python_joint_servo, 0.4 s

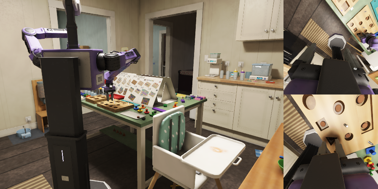R joints 101 19 53 94 -64 -65 48, 478 -64 92, 1 1 -100, 63 -78 0, 30. L joints 151 45 47 97 -13 -113 74, 475 253 460, 0 0 -100, 0 -100 0, 94. Torso joints 834. Base. Camera -1031 -642 504, 96 18 -22, 18 -98 0
right.servo_j([1.754, 0.331, 0.923, 1.649, -1.114, -1.137, 0.846])
right.gripper.move(0.030)
left.servo_j([2.641, 0.780, 0.820, 1.690, -0.232, -1.978, 1.295])
left.gripper.move(0.094)
torso.move(0.834)
base.move(0.000, 0.000, 0.000)

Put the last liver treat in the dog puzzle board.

right.servo_j([1.912, 0.742, 0.729, 2.090, -1.355, -1.077, 0.876])
left.servo_j([2.642, 0.780, 0.820, 1.691, -0.233, -1.977, 1.296])
